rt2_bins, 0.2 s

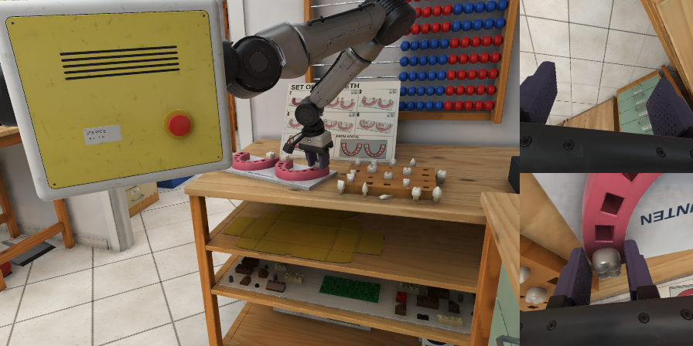R 314 -538 838, 9 -21 -97, 93 38 1, 36. L 449 15 1140, 0 0 -100, 0 -100 0, 94. Base. Camera -673 18 1196, 89 -32 -32, -36 -93 -6

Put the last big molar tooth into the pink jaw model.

0 128 128 142 128 128 129 158 128 128 128 128 128 128 0 128 128 128
